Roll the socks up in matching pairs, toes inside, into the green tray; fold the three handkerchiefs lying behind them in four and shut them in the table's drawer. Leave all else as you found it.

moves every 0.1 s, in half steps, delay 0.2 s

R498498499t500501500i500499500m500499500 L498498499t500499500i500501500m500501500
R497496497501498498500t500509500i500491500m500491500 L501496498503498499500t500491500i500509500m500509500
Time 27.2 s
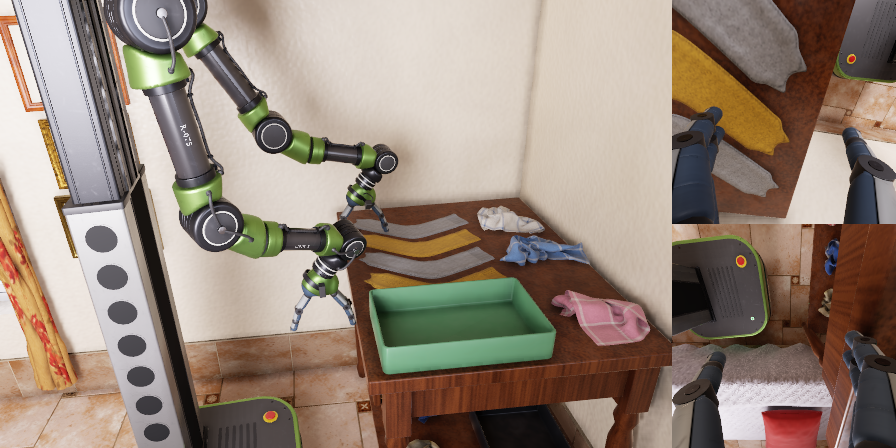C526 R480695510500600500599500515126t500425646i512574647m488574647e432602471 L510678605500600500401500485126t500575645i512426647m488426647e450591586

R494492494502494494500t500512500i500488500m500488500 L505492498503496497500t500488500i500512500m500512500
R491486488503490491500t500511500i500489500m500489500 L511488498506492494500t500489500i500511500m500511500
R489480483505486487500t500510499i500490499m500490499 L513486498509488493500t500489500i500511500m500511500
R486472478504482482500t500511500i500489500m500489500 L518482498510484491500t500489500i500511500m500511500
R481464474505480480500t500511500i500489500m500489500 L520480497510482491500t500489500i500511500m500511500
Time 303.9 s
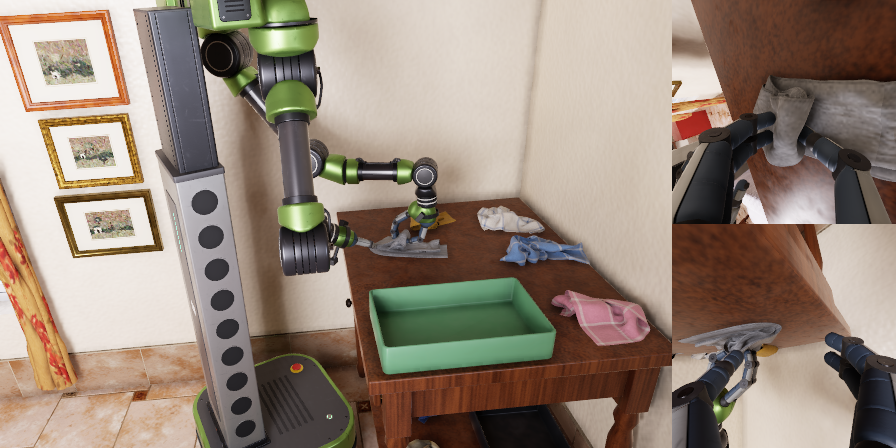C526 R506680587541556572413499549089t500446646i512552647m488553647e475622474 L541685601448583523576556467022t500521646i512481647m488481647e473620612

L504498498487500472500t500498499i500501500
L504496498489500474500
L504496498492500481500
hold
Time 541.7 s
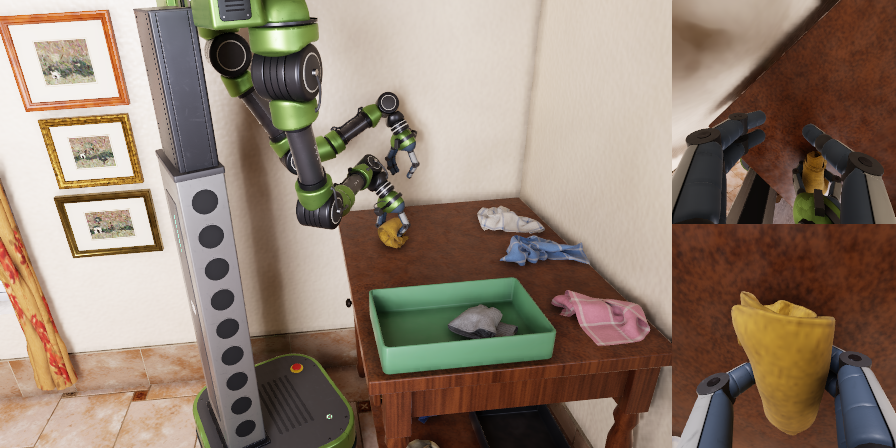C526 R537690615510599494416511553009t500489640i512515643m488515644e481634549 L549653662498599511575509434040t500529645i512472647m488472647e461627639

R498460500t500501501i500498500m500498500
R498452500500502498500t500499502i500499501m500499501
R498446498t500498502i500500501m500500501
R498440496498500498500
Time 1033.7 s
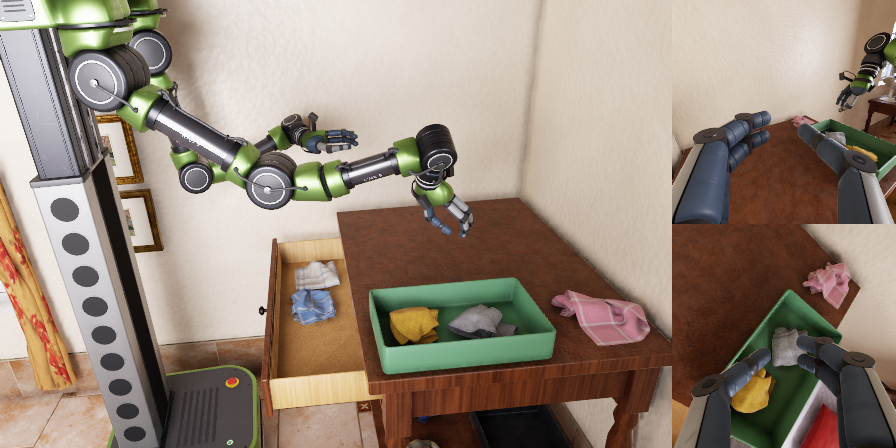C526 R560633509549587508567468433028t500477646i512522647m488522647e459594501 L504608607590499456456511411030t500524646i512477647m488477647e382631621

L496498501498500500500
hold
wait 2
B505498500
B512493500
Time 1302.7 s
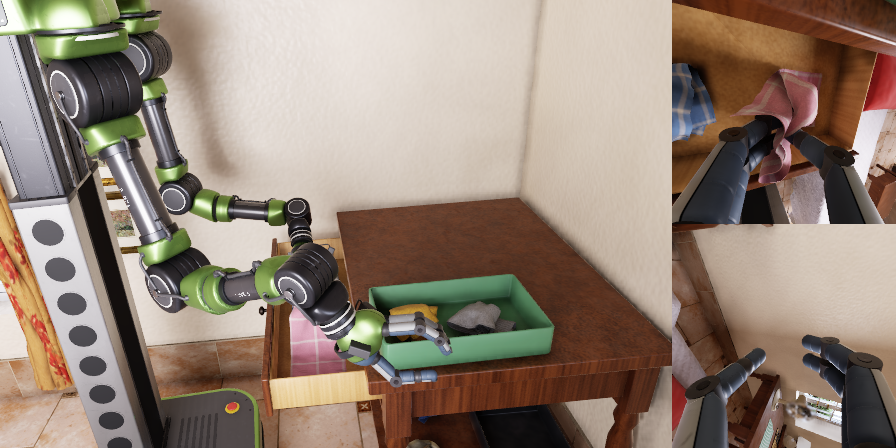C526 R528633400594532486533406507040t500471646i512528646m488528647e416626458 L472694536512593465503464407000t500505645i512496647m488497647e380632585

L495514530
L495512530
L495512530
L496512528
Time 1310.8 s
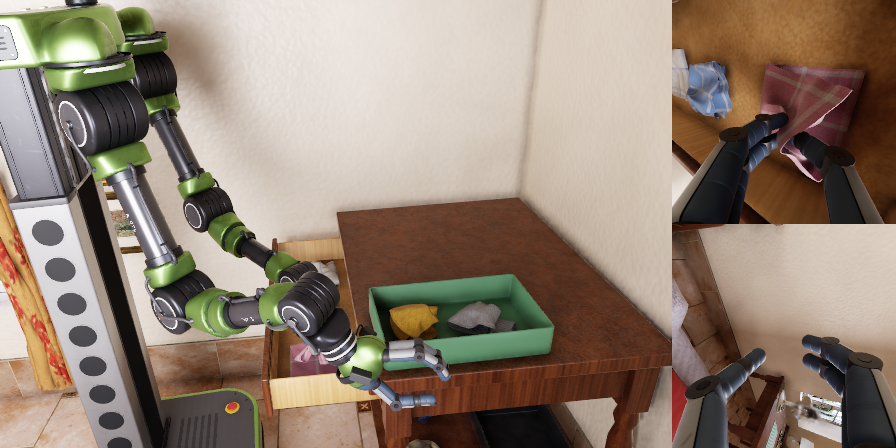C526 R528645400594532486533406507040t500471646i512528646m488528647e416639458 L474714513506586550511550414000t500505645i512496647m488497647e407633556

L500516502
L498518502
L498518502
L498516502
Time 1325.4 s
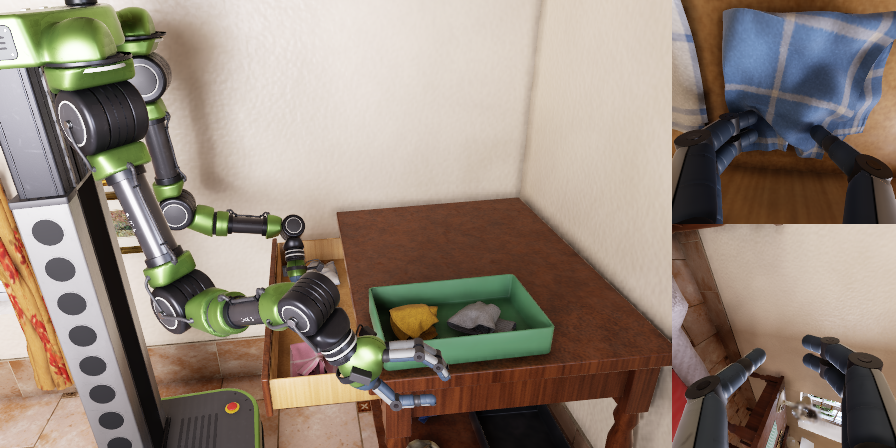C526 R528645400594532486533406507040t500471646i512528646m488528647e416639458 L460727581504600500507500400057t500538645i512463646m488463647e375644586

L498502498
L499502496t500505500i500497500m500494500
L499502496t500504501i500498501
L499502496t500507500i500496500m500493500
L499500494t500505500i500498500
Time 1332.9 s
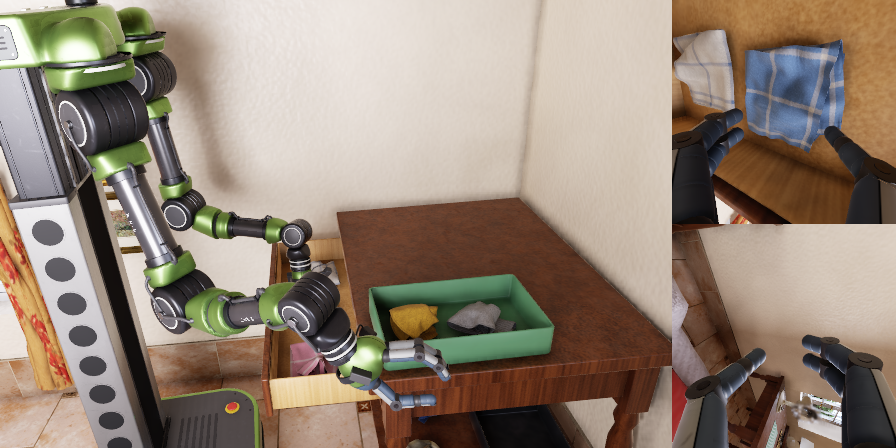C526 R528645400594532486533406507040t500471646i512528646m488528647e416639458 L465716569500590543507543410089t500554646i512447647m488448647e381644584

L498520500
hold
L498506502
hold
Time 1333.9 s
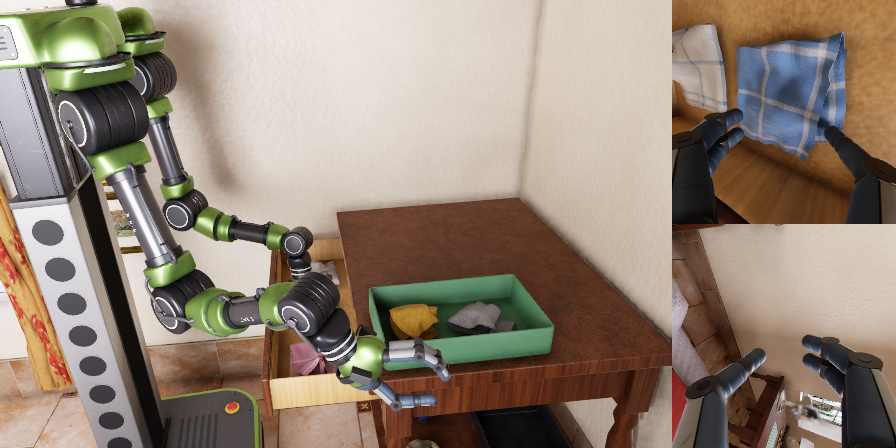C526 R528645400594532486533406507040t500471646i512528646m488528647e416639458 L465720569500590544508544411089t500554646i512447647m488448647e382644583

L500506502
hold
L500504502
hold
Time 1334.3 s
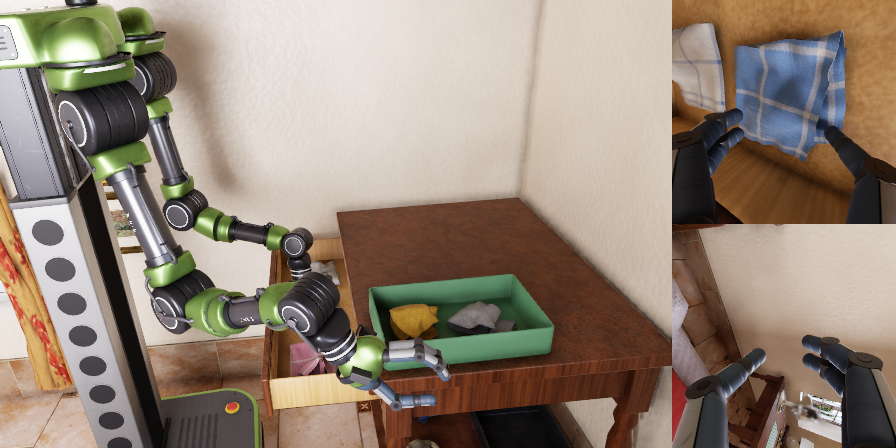C526 R528645400594532486533406507040t500471646i512528646m488528647e416639458 L465721569500590544508544411089t500554646i512447647m488448647e383644583

L498504502
L498506502
L498500502
hold
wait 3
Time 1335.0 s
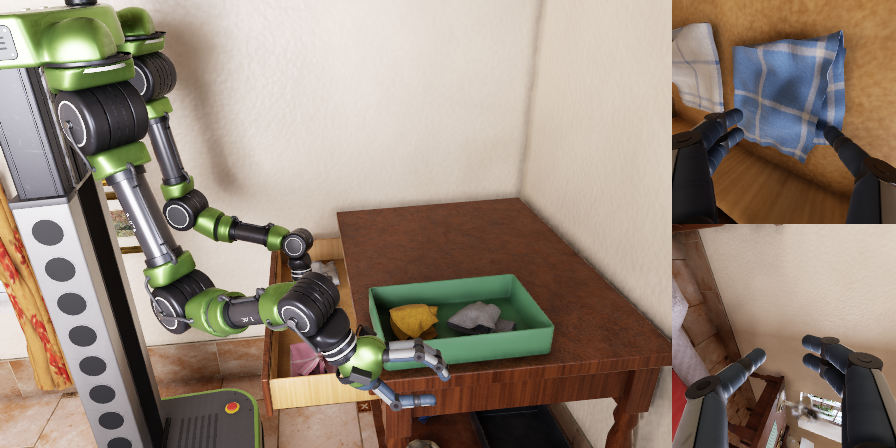C526 R528645400594532486533406507040t500471646i512528646m488528647e416639458 L465722569500590544508544410089t500554646i512447647m488448647e383644583

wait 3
L496500501
L494500501
L490500502
L487500504
L485500506t500501500
L485500506t500501499
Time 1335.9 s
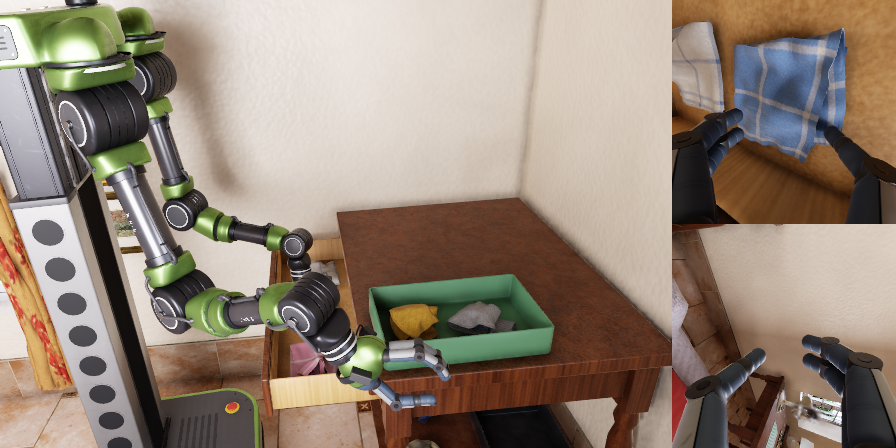C526 R528645400594532486533406507040t500471646i512528646m488528647e416639458 L464722569500590544508544411089t500554646i512447647m488448647e382644583

L487500506
L487500506
L487500504t500501500
L485500504
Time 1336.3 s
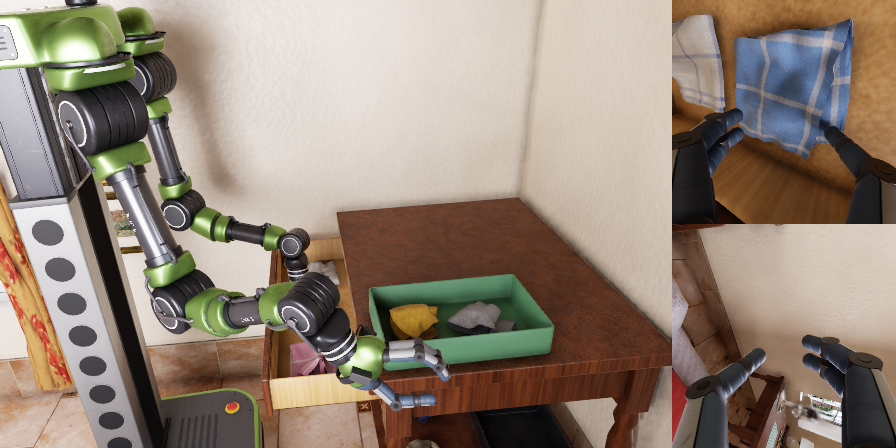C526 R528645400594532486533406507040t500471646i512528646m488528647e416639458 L462722570500590544508544411089t500554645i512447647m488448647e380644584

L487500504
L489500504
hold
hold
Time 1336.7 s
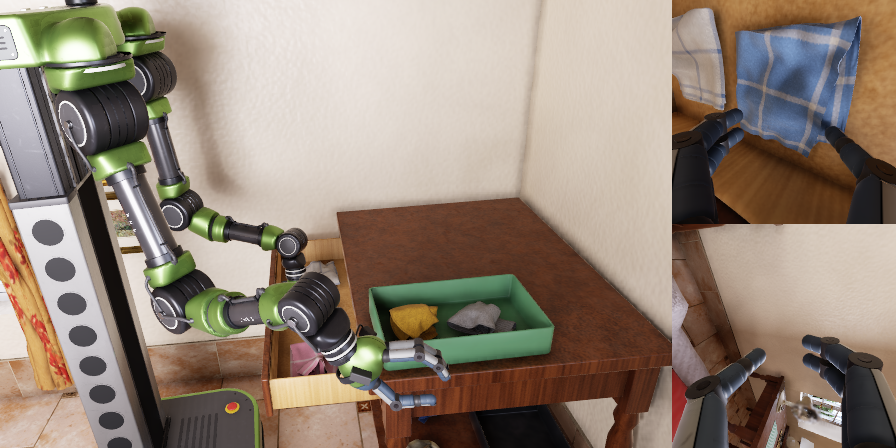C526 R528645400594532486533406507040t500471646i512528646m488528647e416639458 L461722570500590544508544411090t500555645i512447647m488448647e378644585

L496500501t500500501
hold
Lt500499501
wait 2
L497502504
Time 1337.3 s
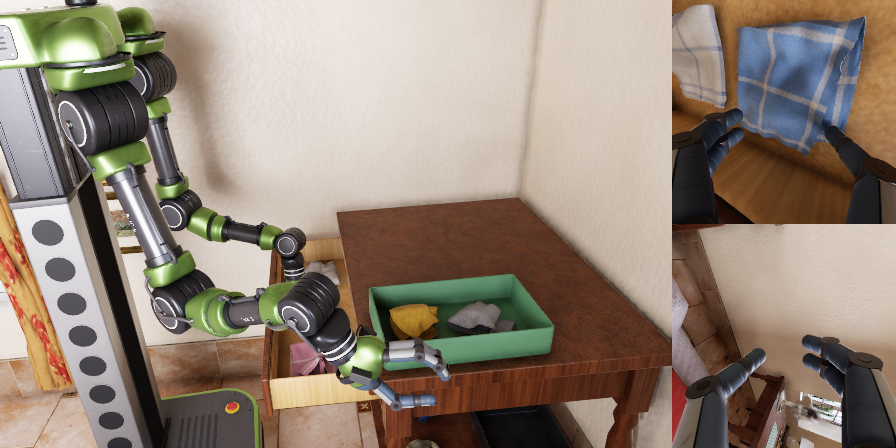C526 R528645400594532486533406507040t500471646i512528646m488528647e416639458 L460722570500590544508544410089t500554646i512447647m488448647e378644585

hold
L495502507
L493502509t500500499
L488502510
L488502510
L488500510
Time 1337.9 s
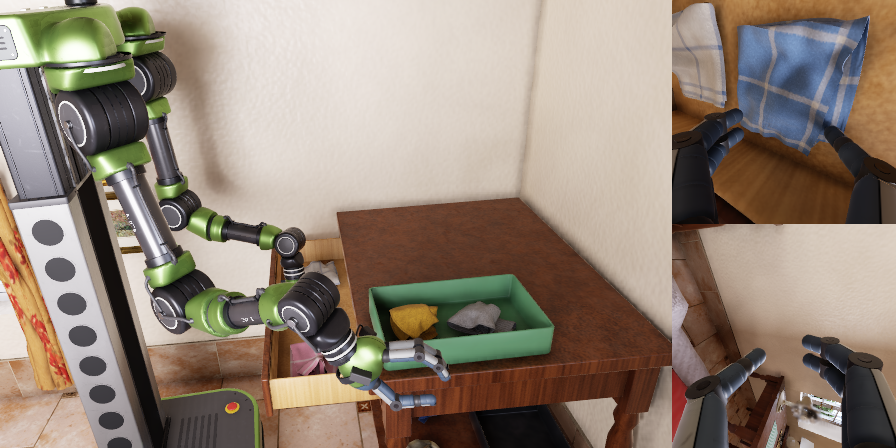C526 R528645400594532486533406507040t500471646i512528646m488528647e416639458 L459722571500590544508544410089t500554645i512447647m488448647e377644585

L488500510
L488500510
L490500511
L493500509t500500501
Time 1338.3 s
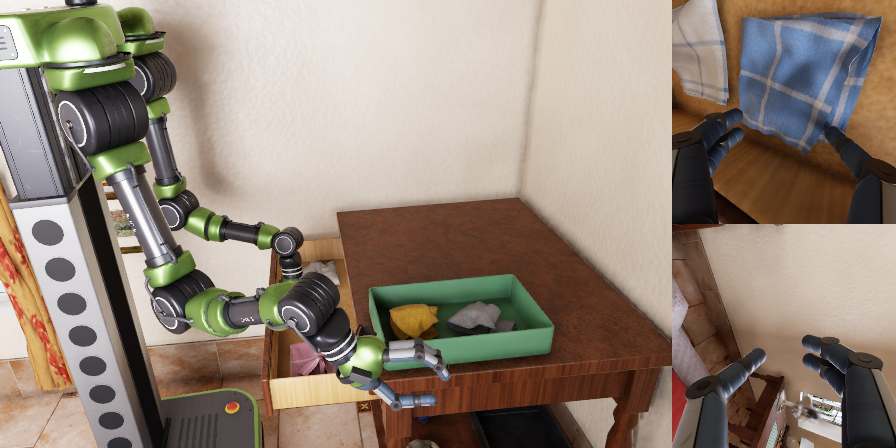C526 R528645400594532486533406507040t500471646i512528646m488528647e416639458 L458722572500590544508544411089t500554645i512447647m488448647e375644585

L493500507
hold
hold
Lt500499500
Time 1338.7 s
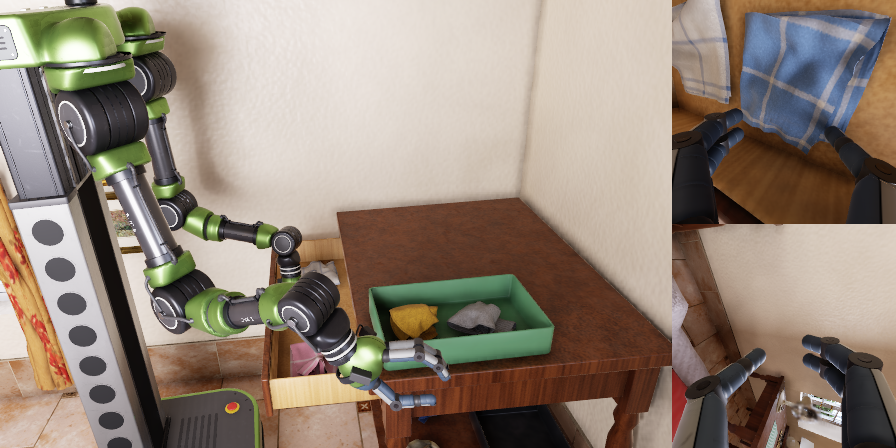C526 R528645400594532486533406507040t500471646i512528646m488528647e416639458 L457722573500590544508544410090t500554646i512447647m488448647e374644586

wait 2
R492498513496494499500t500502500i500499500m500498500 L498498502
R488500526494490501500t500507498i500495499m500494499 L498492502
R479502543490482502500t500503499i500498500m500498499 L498486502
R473504559485476504500t500499500m500499500 L500480500
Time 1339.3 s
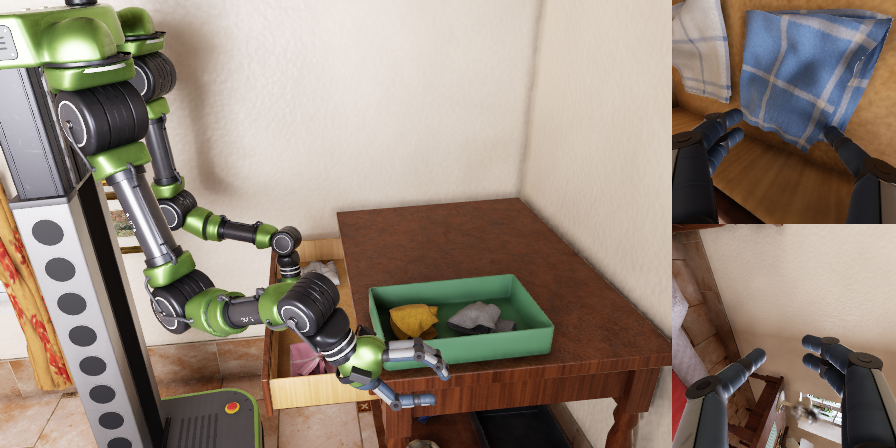C526 R528645400594532487533406509038t500472646i512528646m488527647e416639458 L456722573500590544508544411089t500553646i512447647m488448647e374644586

R467506572481470505500t500497501m500502501 L498476500t500501500
R463508583479464507500t500498501 L498472502
R460508589477462507500 L498470502
R458508593477460507500 L500470502
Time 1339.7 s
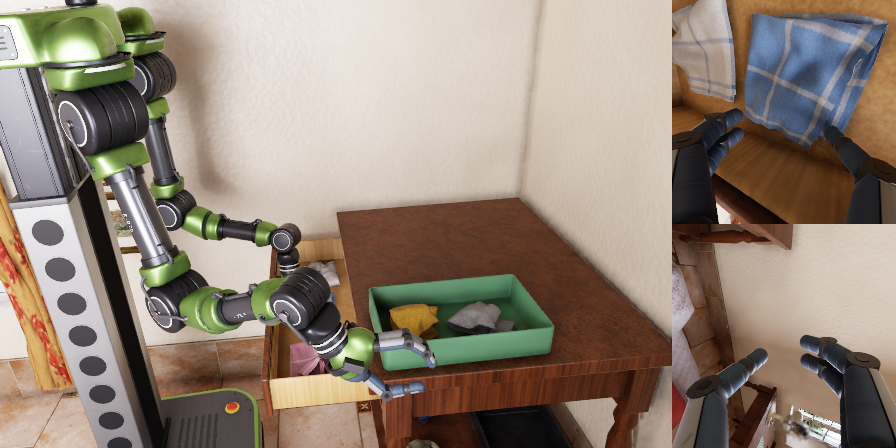C526 R524646409594533496534408520036t500473645i512526646m488526647e412640461 L456719573500590544508544411089t500554646i512447647m488448647e373644586

R458510593477460507500 L500470502498500500500
R458510593477458507500 L500470502494500499500
R458512591477458507500 L499470504490502498500
R456512590477458507500 L501472504486502498500
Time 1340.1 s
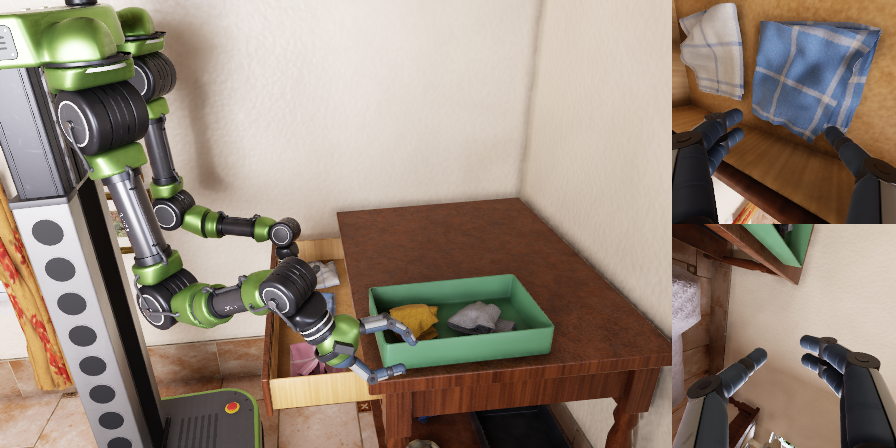C526 R518648424592538511531413538036t500473646i512526646m488527647e405643467 L456714574500590544508544410089t500554646i512447647m488448647e372644586

R454514586479458507500 L503472507482502497500
R454514586479458507500 L503474509480500497500
R455514582479458507500 L504474511480502497500
R455516580479458507500 L506474513480502497500
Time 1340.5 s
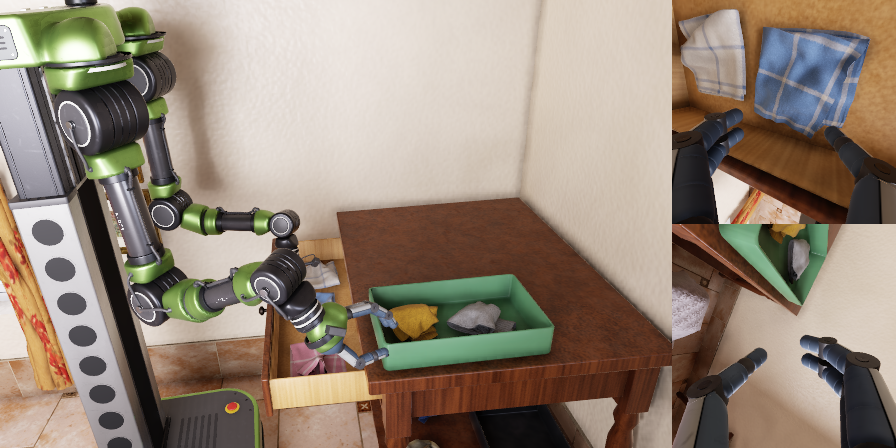C526 R511650438586543526524420555036t500473646i512526646m488527647e398644472 L457710574501593537508537407089t500554646i512447647m488448647e371644587

R456518578479458507500 L508474513480502497500
R456518574479460507500 L510474516480500497500
R455520572478460509500 L512476516480500497500
R455518568478458509500 L511476518480500497500
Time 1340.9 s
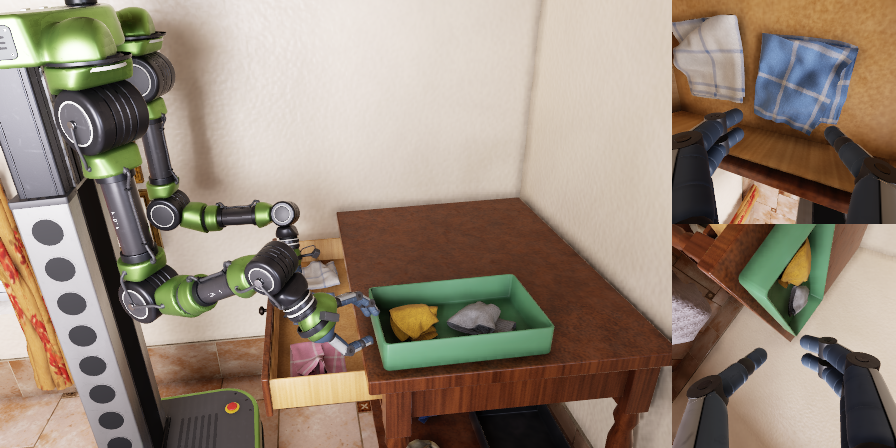C526 R504653451577550539513427568036t500473646i512526646m488527647e393644476 L458706575503596527507526404089t500554646i512447647m488448647e369644587

R456520564478458509500 L513478518480502497500
R456522562479458507500 L513478520480502497500
R457524558478458509500 L515480521480502497500
R457524556478458509500 L515480521482500497500
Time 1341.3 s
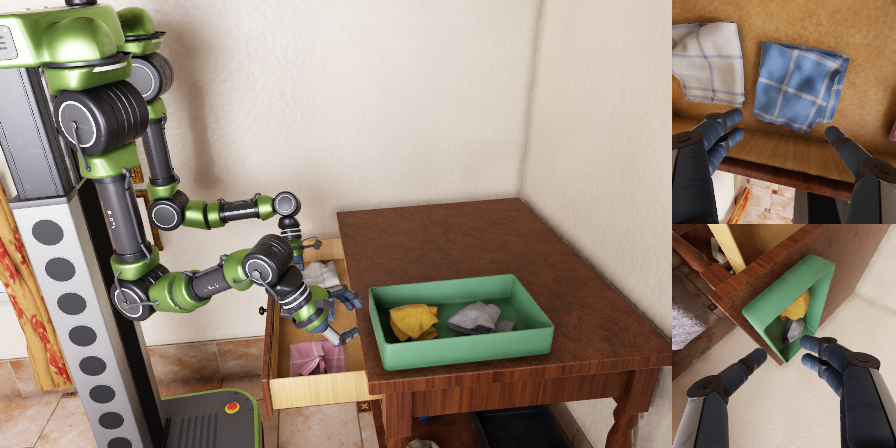C526 R498657461565559548500436577036t500473646i512526646m488527647e388644478 L460703578504599516507516402089t500554646i512447647m488448647e370644586

R458526552480458509500 L515482521484500498500
R458528550480458509500 L513484518486500498500
R461528547480458509500 L512488516488500498500
R463526545481458507500 L508490511490500497500
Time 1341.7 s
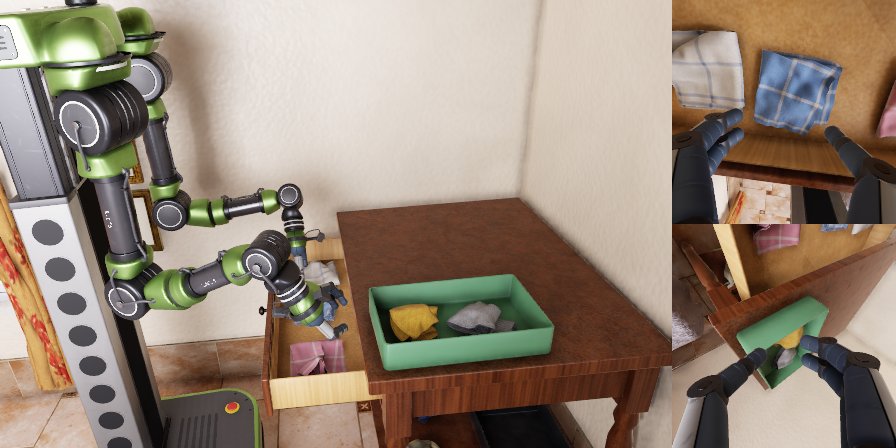C526 R491661470550567554485445582036t500473646i512526646m488527647e384644479 L463700581506600506507506400089t500554646i512447647m488448647e372644586

R465526543481458507500
R465526541481458505500 L501496504496500499500
R468524540479456505500
R470524540479456503500
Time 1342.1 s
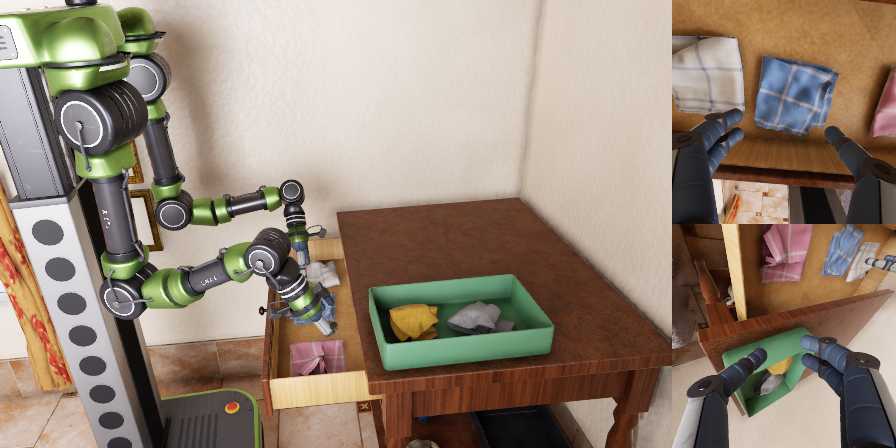C526 R485665477535575556468453582036t500473646i512526646m488527647e381644479 L464699582507600501507501400089t500554646i512447647m488448647e374644586

R472522538479456503500 L498500500
R472522538481458503500
R472520536481458503500
R474520535482458501500
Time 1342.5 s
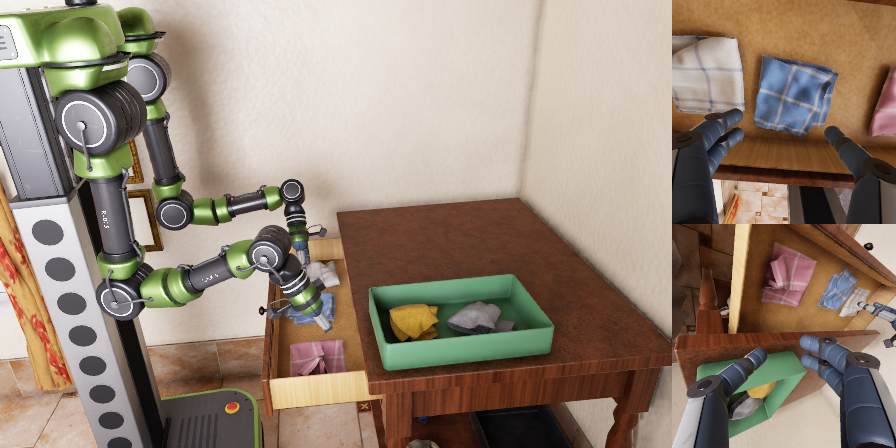C526 R480669483520582554450461578036t500473646i512526646m488527647e379644479 L464699582507600501507500400089t500554646i512447647m488448647e374644586

R475520533480458499500
R477520531480458499500
R477520531480456499500
R479518529480456499500
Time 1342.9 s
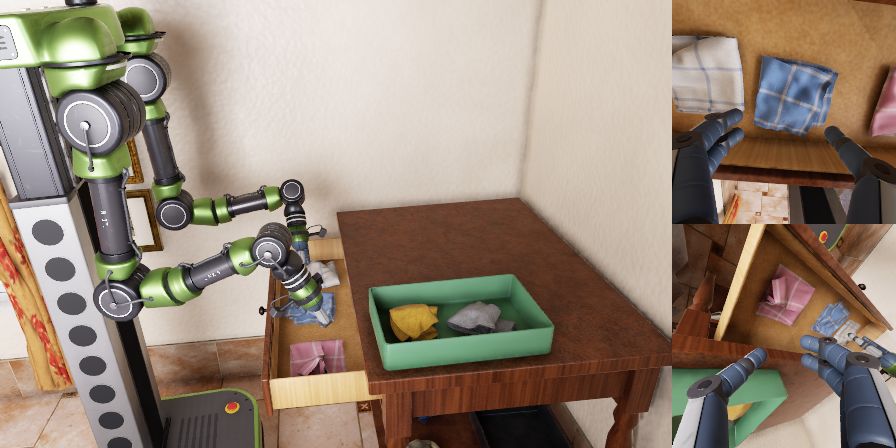C526 R476673489508587548434468568036t500473646i512526646m488527647e378644478 L464699582507600501507500400089t500554646i512447647m488448647e374644586

R480518527480456497500
R482518526480458497500
R482518526480458497500
R484518526481458495500
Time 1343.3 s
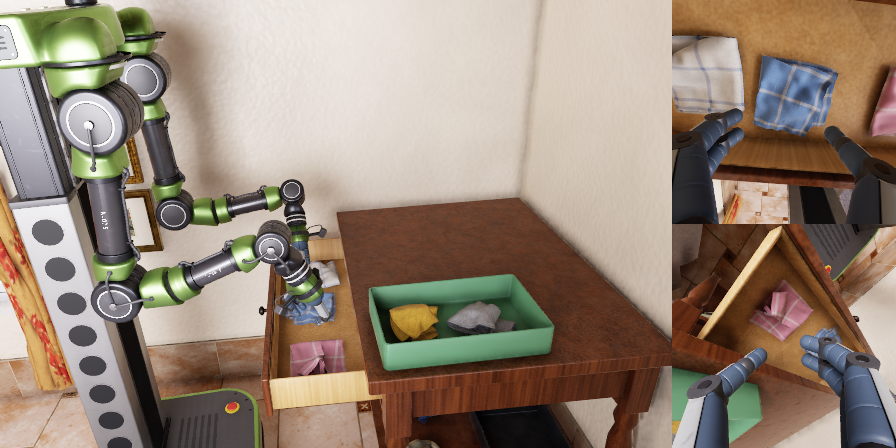C526 R473676493498592539419476554036t500473646i512526646m488527647e377644477 L464699582507600501507500400089t500554646i512447647m488448647e374644586

R486518526481458495500
R486518524479458495500
R488518523479458493500
R490518523479458493500
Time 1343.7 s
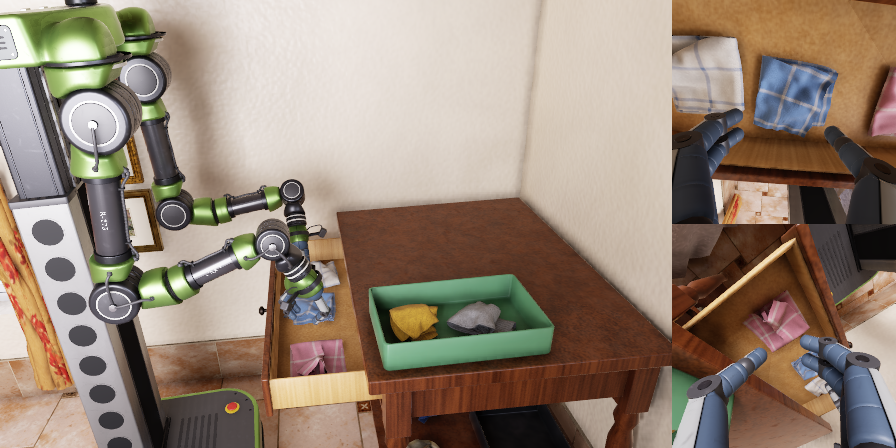C526 R470679497493596528409483537036t500473646i512526646m488527647e375643475 L464699582507600501507500400089t500554646i512447647m488448647e374644586

R494518523479458491500
R496518524479460491500
R500522524479460489500
R506526525480462487500
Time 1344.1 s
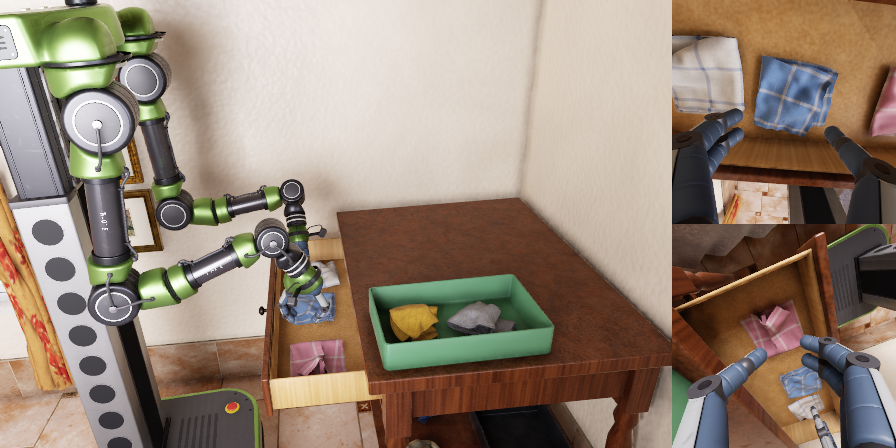C526 R469682500492599514402490517036t500473646i512526646m488527647e375643473 L464699582507600501507500400089t500554646i512447647m488448647e374644586

R514540524482466485500
R523556522486472484500
R523576520490482488500
R522590517
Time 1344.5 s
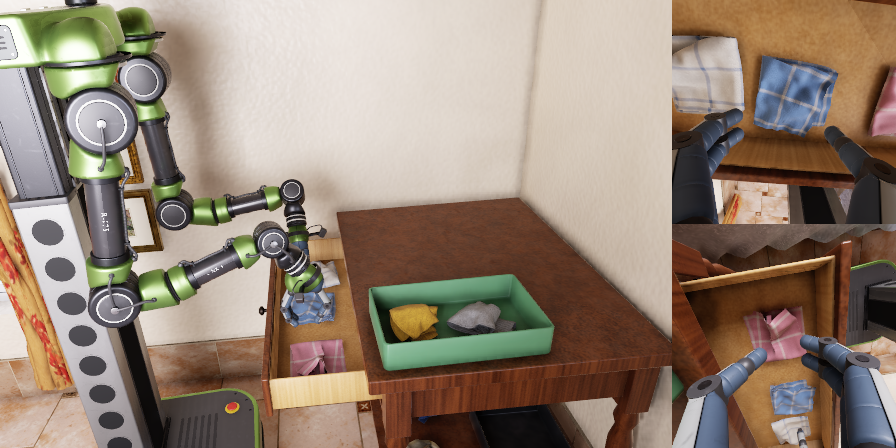C526 R471687503497600502400497498036t500473646i512526646m488527647e375643472 L464699582507600501507500400089t500554646i512447647m488448647e374644586

R516594515
R510588512502500500500
R505574509
R501558506504502501500
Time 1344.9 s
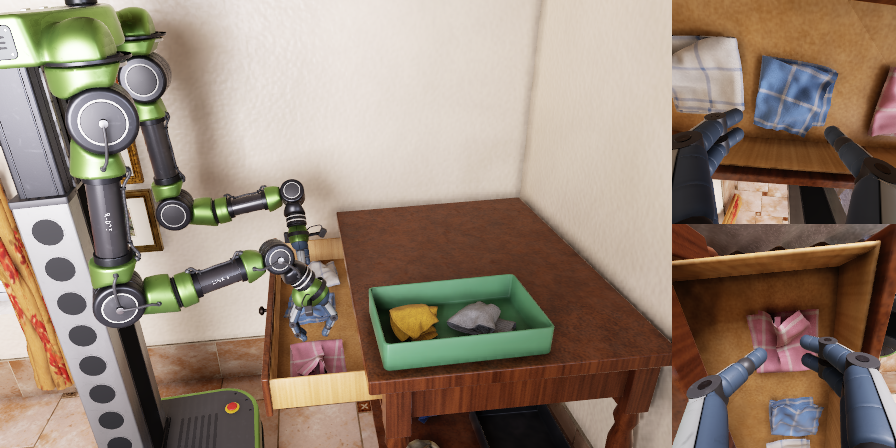C526 R474701506500600498400500492036t500473646i512526646m488527647e377643472 L464699582507600501507500400089t500554646i512447647m488448647e374644586

R499536504502502500500
R500520502
hold
hold
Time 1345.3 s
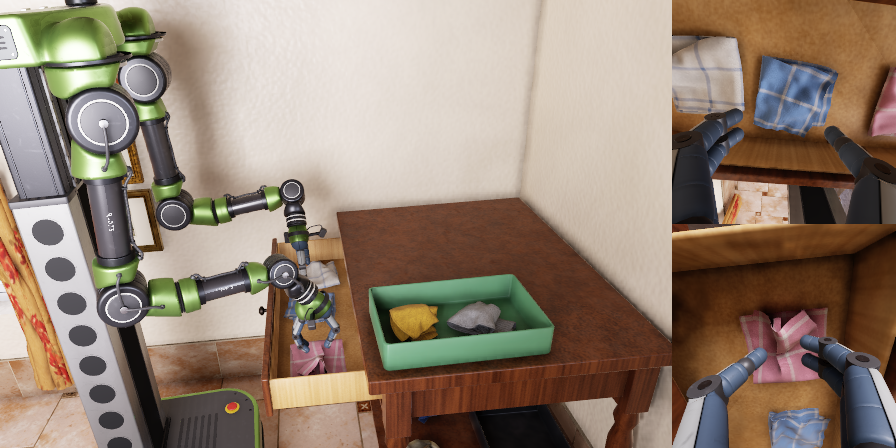C526 R475710507500600500400500493036t500473646i512526646m488527647e378644472 L464699582507600501507500400089t500554646i512447647m488448647e374644586

hold
R498498500
hold
hold
hold
L498498498
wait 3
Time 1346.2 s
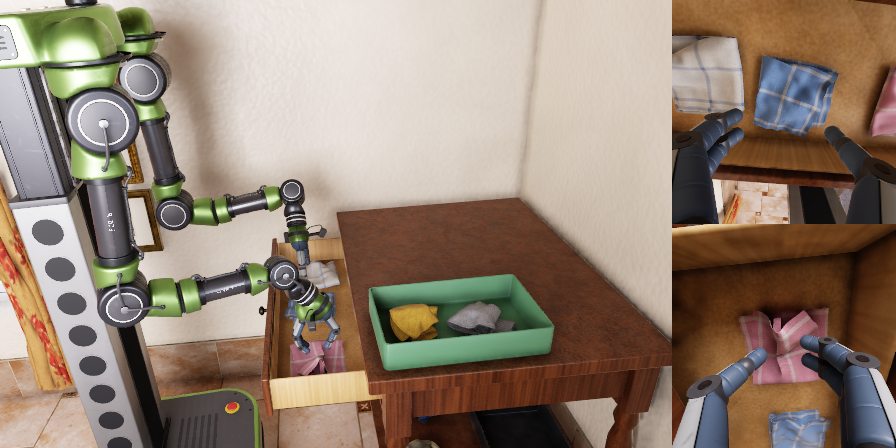C526 R475710507500600500400500493036t500473646i512526646m488527647e379644472 L464699582507600501507500400089t500554646i512447647m488448647e374644586

hold
R496498497502506502500t500499500i500501500
R492498497502512502500t500498500i500503500m500502499
R488498496503520507500
R486498496503524509500t500497500i500504500m500504500
R485496494504530511500t500497500
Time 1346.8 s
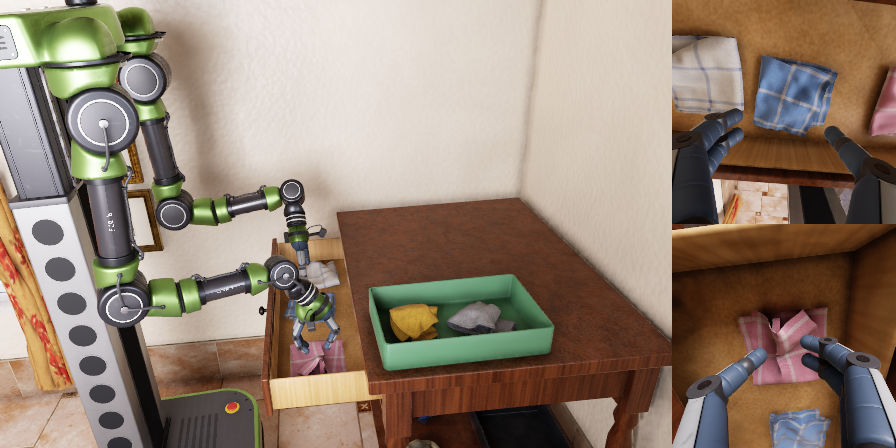C526 R475710507499600500400499495038t500472646i512527646m488527647e379644472 L464699582507600501507500400089t500554646i512447647m488448647e374644586

R483496493504534511500t500496500i500504500m500504500
R483496493506536513500
R483496495506538513500t500496500i500504500m500504500
R484494496506538513500
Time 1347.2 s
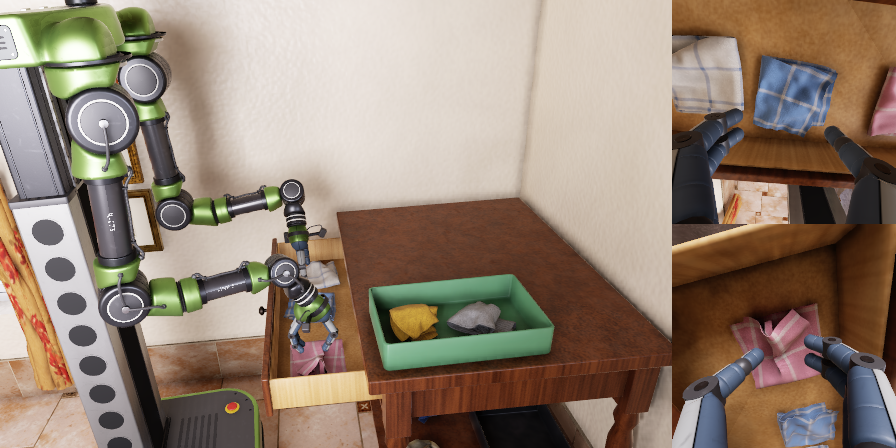C526 R472710506494600503401494510045t500469646i512530646m488530647e379644472 L464699582507600501507500400089t500554646i512447647m488448647e374644586

R484494498504538513500t500496500i500504500m500504500
R486496498504538513500
R488496498504538513500t500496500i500504500m500504500
R490496498506536513500
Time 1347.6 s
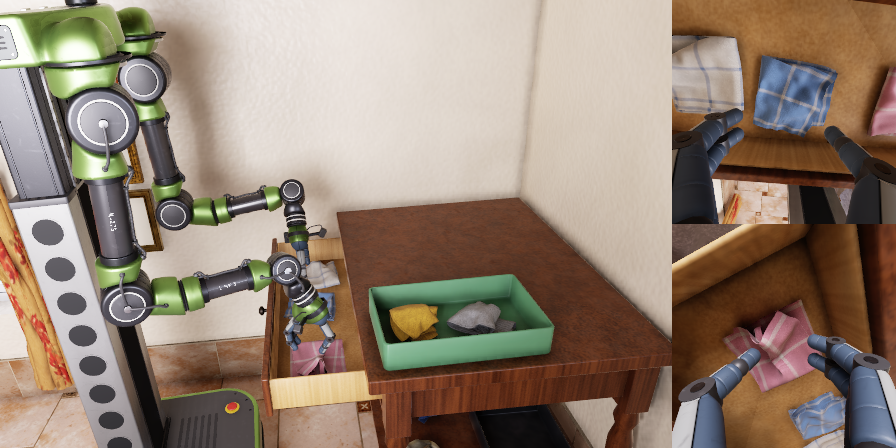C526 R470709506488599508405487529052t500465646i512534646m488534647e380644473 L464699582507600501507500400089t500554646i512447647m488448647e374644586

R492494501506536513500t500496500i500504500m500504500
R492496501506536513500
R494496501506538513500t500496500i500504500m500504500
R496496501504538513500
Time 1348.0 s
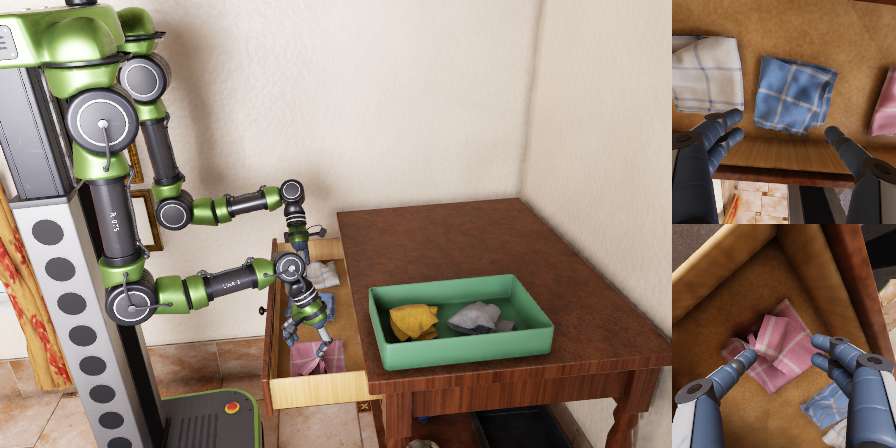C526 R468709506484598514414479547060t500461646i512538646m488538647e382644474 L464699582507600501507500400089t500554646i512447647m488448647e374644586

R497494504504538513500t500496500i500504500m500504500
R497494504504538513500
R499496504506536513500t500497500i500503500m500503500
R501498504508536511500
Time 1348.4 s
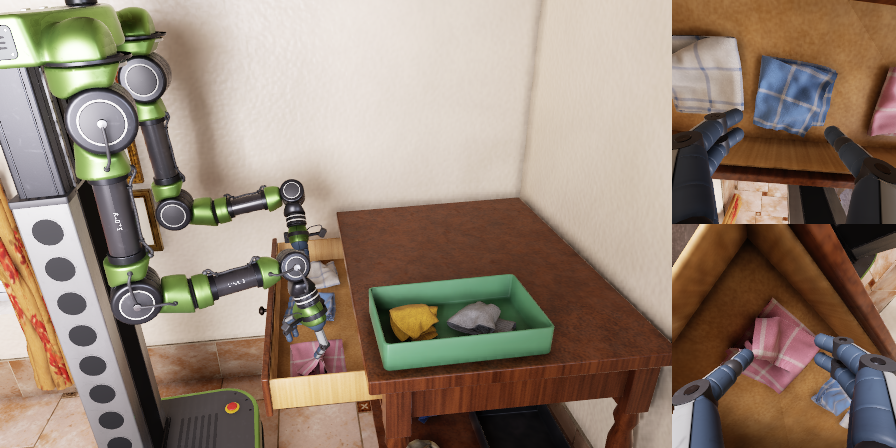C526 R468708506481596520427472562068t500457646i512542646m488542647e385644475 L464699582507600501507500400089t500554646i512447647m488448647e374644586

R504498503509538509500i500502500m500502500
R504500501509538505500t500499500
R504502501509538505500t500499500i500502500m500502500
R504504501510538503500
